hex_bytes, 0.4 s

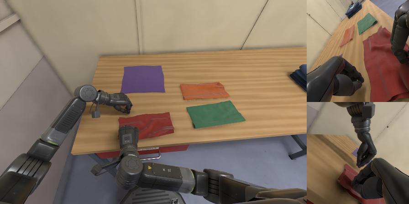R -120 557 263, -9 88 46, -17 -47 87, 0, tips 12 45 123, 22 49 125, 4 51 126, -13 49 122, -27 51 109. L -136 557 392, 16 99 6, -92 17 -35, 0, tips 13 -47 123, 22 -52 126, 3 -52 126, -13 -52 122, -28 -54 109. Base. Head -6 49. Camera 1389, 0 77 64, 100 0 0

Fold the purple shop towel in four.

6A790D7158B17FD80CF5A7FA7A281A7FE8628107FD83D80280083D7FF8008467FF7187F66D27BE7D668EF3B7FF8678178067C380B7FD7C98068007D67FF7FF7DD800800800800800800
